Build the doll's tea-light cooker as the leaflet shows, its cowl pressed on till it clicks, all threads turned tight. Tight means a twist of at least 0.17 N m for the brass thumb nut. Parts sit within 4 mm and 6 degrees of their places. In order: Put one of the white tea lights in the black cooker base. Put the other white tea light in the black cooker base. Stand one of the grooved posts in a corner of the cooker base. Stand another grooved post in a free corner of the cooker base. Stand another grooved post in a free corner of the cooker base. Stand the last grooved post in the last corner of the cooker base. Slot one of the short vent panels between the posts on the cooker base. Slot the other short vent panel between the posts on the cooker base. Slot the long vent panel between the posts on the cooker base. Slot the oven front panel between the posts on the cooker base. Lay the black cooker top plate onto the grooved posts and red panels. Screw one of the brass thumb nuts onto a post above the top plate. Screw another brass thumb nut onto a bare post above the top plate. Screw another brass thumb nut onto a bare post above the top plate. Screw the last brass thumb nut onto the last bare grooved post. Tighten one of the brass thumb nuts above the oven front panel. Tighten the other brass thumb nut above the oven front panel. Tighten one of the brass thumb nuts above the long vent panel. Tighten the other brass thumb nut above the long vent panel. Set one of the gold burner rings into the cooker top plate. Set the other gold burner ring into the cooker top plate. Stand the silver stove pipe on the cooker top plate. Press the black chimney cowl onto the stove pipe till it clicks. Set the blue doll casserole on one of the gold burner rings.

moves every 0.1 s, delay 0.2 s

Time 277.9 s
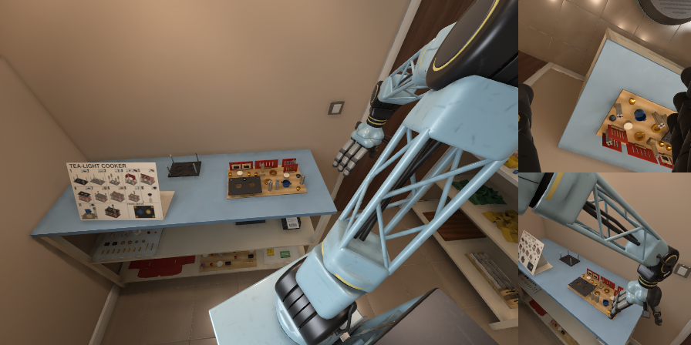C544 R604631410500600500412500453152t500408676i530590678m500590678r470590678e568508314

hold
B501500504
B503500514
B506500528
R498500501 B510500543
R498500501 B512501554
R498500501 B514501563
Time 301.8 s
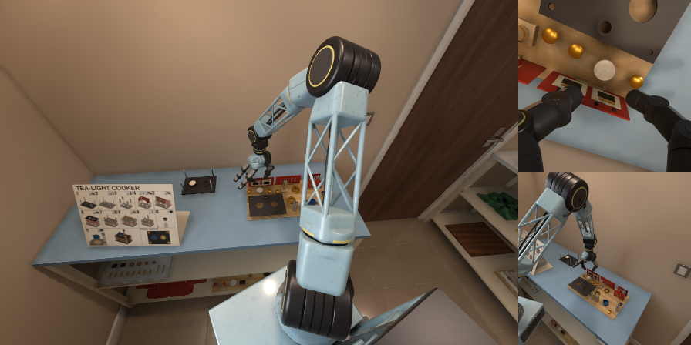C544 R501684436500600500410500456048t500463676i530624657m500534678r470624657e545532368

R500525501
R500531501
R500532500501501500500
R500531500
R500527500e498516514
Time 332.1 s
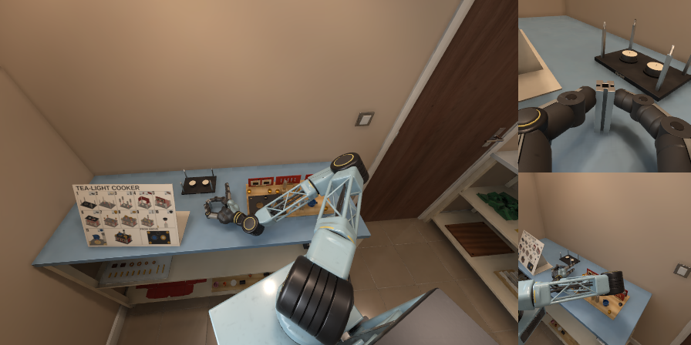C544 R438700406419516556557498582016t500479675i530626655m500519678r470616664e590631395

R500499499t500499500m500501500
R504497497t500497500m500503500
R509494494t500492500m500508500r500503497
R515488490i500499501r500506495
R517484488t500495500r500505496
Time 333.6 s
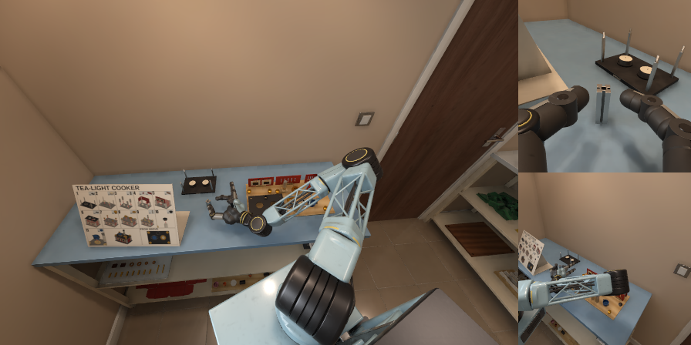C544 R446691401419518556557498582033t500471676i530625656m500527678r470624657e598622390

R496491503490500484500m500502501e481443500
R496493503489500484500e475437499
R495493503489500484500e470435497
R495494503489500484500e466435494
R494495503489500484500e461435491
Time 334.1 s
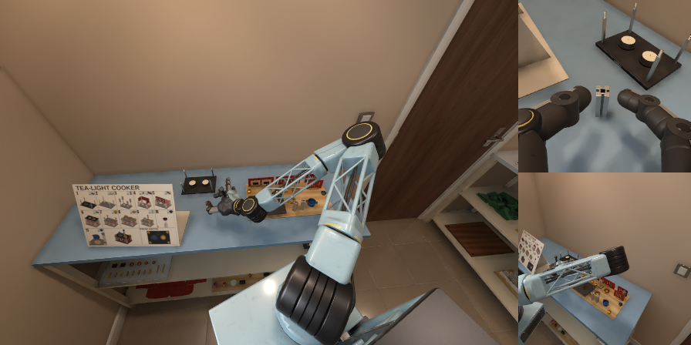C544 R444687402426543552556498583029t500473675i530624658m500525678r470625657e590595391

R494495504490501483500e457435489
R494495504490500484500e453437485
R495496504490500485500e451439481
R496497504491500486500e450444479
R495497503492501487500e449450478
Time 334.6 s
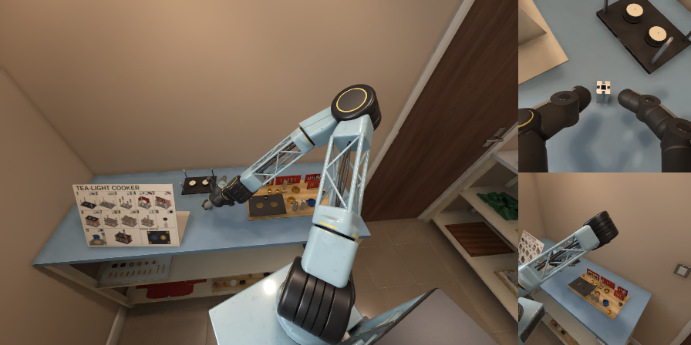C544 R441685404444573540556498583029t500473675i530624658m500525678r470625657e571564387

R496497503492501488500e448454476
R496498502493500489500e449460475
R496497503494500491500e452465475
R497498503495500492500e461475481
R497497503496500492500
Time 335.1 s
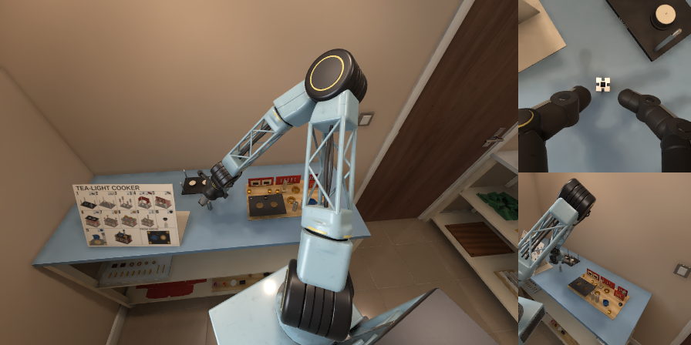C544 R439685405460587529555498583029t500473675i530624658m500525678r470625657e547540376

R497499503495501491500
R495499504493501490500
R495500503492500489500
R494500503491500487500
R493500504490500485500
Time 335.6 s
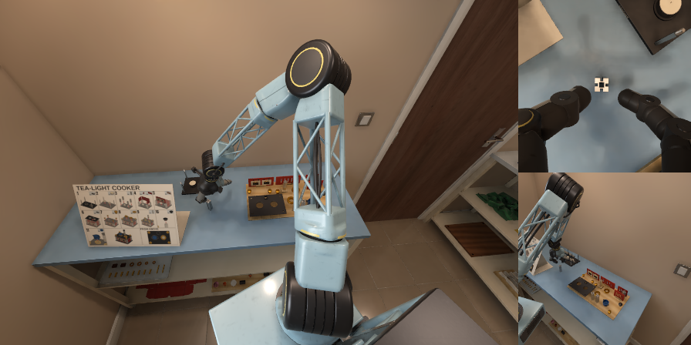C544 R438684407475595520555497583030t500473675i530624658m500525678r470625657e534535372

R491500505490500484500
R492500505490500485500
R494499503494500490500
hold
R500500500500500499500
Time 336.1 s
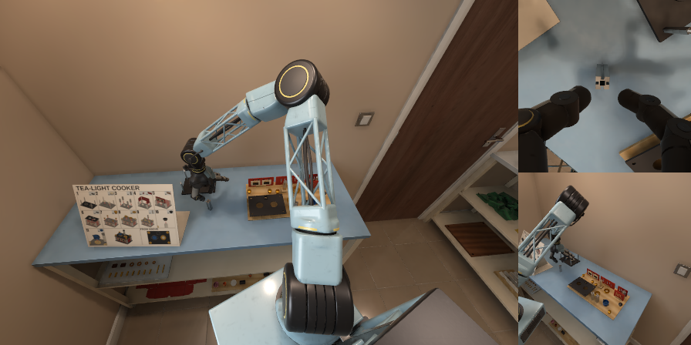C544 R435684408499600503555498584030t500473675i530624658m500525678r470625657e529547383

hold
R500499500
R500494500
R501487500
R500481500
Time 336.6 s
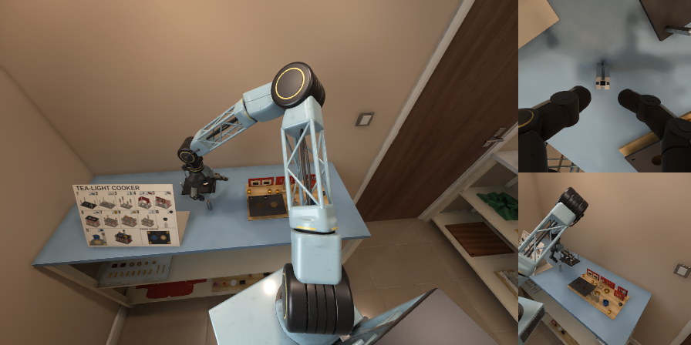C544 R434684408501600502555498584030t500473675i530624658m500525678r470625657e527549384

R500477500
R500476500
R500479500
R500484500
R500488500
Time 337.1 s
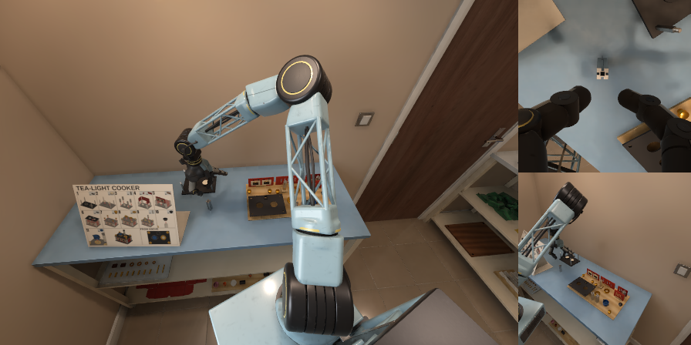C544 R435673408501600503555497584030t500473675i530624658m500525678r470625657e529545381

hold
R500498500
R500500500
hold
hold
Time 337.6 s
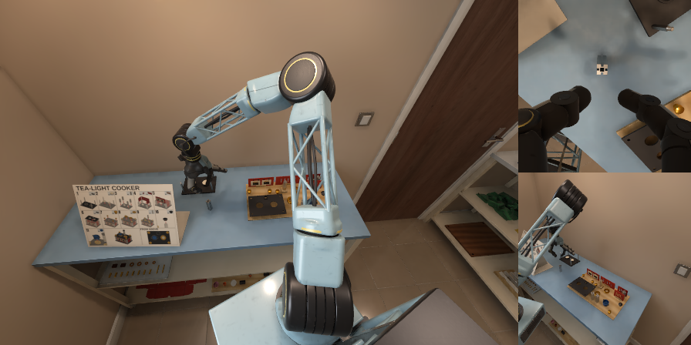C544 R434669408501600502555497584030t500473675i530624658m500525678r470625657e531542379

R500494500
R500487500
R500480500
R500476499
R500477500
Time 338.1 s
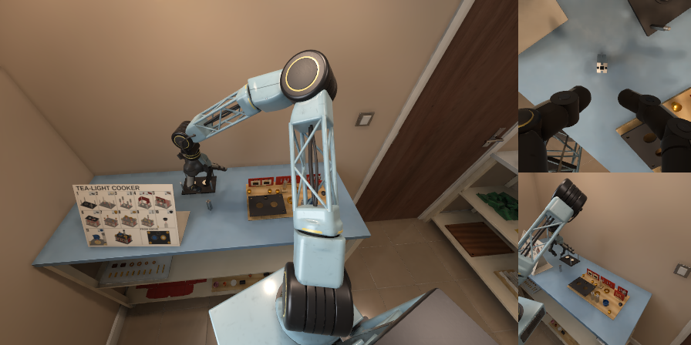C544 R435666408501600502555497584030t500473675i530624658m500525678r470625657e531541378

R500479500
R500484500
R500488500e500495494
Re498497496
R500497500
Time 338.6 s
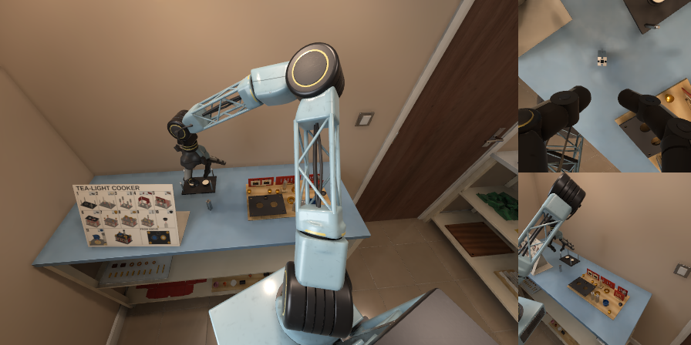C544 R435656408501600503555497584030t500473675i530624658m500525678r470625657e534537374

hold
R500500500
hold
hold
R500501501501500500500
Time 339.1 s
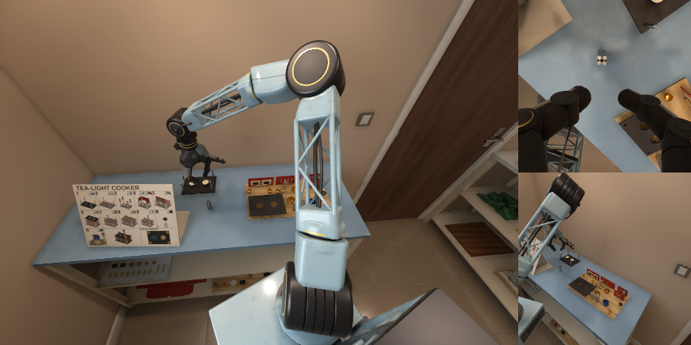C544 R434654408501600502555497584030t500473675i530624658m500525678r470625657e533536373

R500501502502501500500
R498502503503502500500
R498502505504502501500
R498503506506502501500
R497503507507503502500
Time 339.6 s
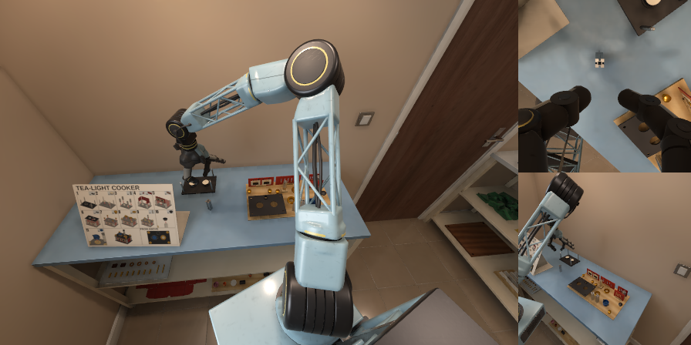C544 R434654409501600505556495583030t500473675i530624658m500525678r470625657e533535373

R496502507508504502500
R495502507508504503500
R495502508509504504500
R494502508510503505500
R493501507510503506500
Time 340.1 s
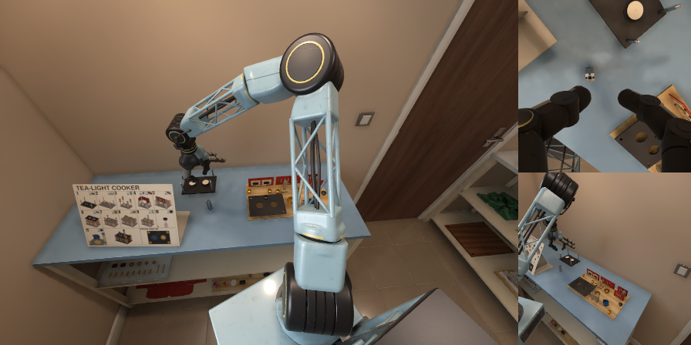C544 R432656413498598518561487578030t500473675i530624658m500525678r470625657e530532369

R492500506510503506500
R492498506509503507500e490486482
R491497503509502508500
R491496501508502509500
R490496498507501510500e491485479
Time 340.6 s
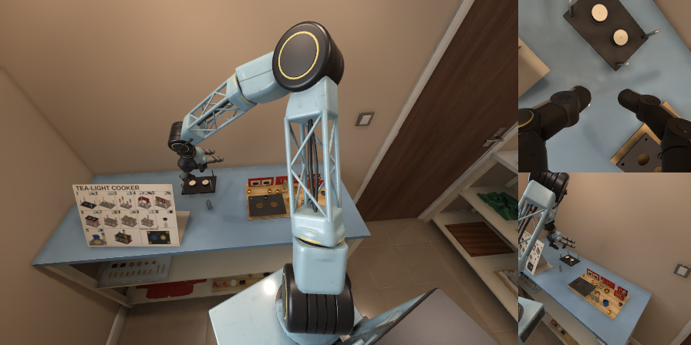C544 R428656417489593535567481572030t500473675i530624658m500525678r470625657e525526362

R490496495506500511500e491484476
R490495490505499511500e491484475
R491495485503498511500e493485475
R492495482501498511500e493486474
R493496478499497511500e494486473
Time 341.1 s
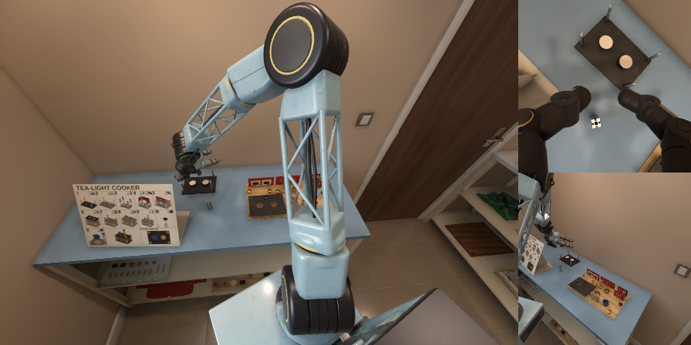C544 R423654416475586544571485569030t500473675i530624658m500525678r470625657e521519351

R492496476497496510500e494488475
R488495480496496509500e494491481
R482495487497495508500e492496489
R479495493497494507500e491499496
R478495495497493506500e491501499
